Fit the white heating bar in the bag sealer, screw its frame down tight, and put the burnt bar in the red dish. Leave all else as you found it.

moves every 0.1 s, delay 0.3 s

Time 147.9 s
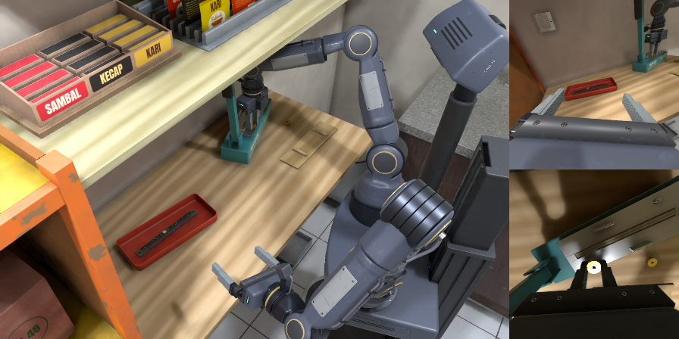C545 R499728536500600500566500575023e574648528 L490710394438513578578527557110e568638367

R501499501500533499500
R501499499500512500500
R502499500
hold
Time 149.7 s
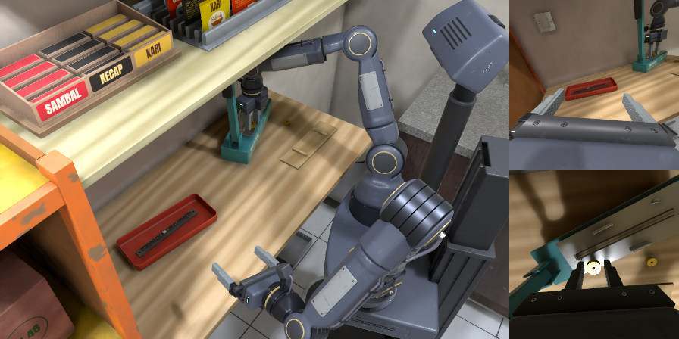C545 R499728537500600500552500586036e574648529 L490709394438513578578528557110e568638367

R501499499500445500500
R501499499500446500500e501506510
R501499500500445500500
R501500501500445500500
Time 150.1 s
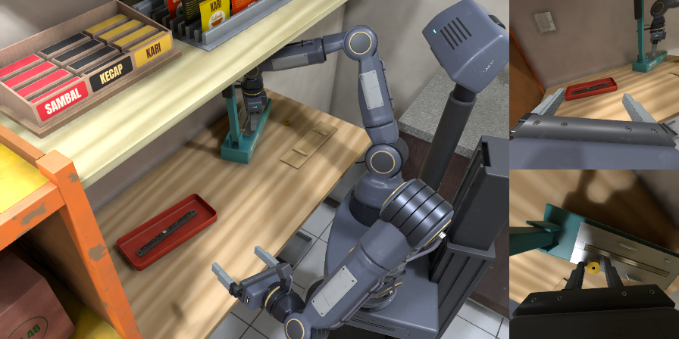C545 R499728537500600500475500597036e575650532 L490710394438513578578528557110e568638367

R501500500500445500500
R501499499500446500500
R501499500500445500500
R501499500500446500485
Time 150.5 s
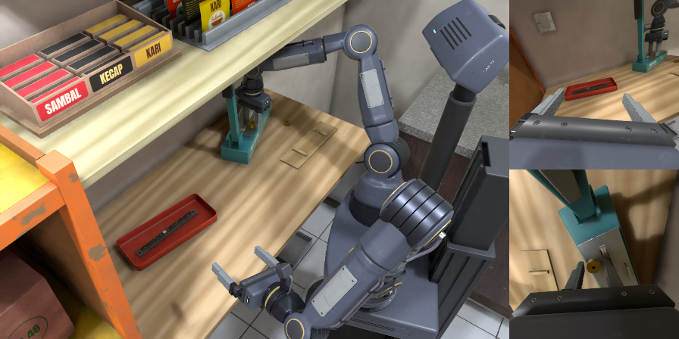C545 R499728537500600500414500550036e575652536 L490710394438513578578527557110e568638367

R501500500500444500500
R501500500500453500500
R501500500500489500500
R501499500500529500494e499499498
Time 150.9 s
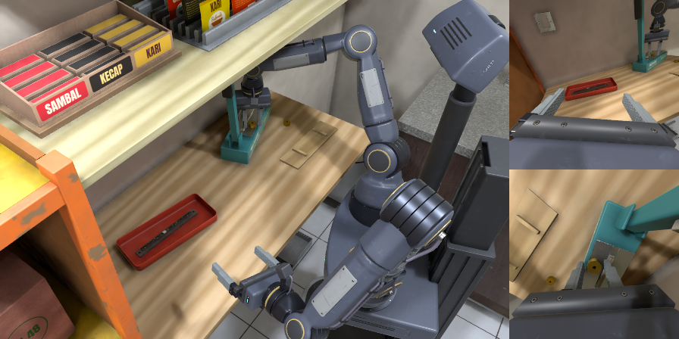C545 R499728537500600500403500474036e576654539 L490710394438513578578528557110e568638367

R501499500500551500500
R501499500500556500500
R501499500500555500500
R501499500500554500500
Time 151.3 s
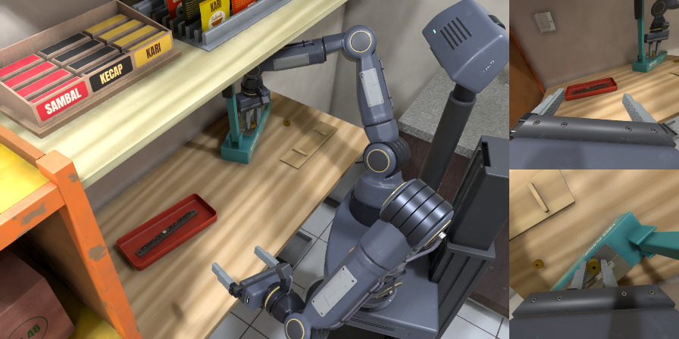C545 R499728537500600500411500455025e576655540 L490710394438513578578528557110e568638367

R501499500500556500500
R501499500500555500500
R500499500500554500500
R500499500500555500500
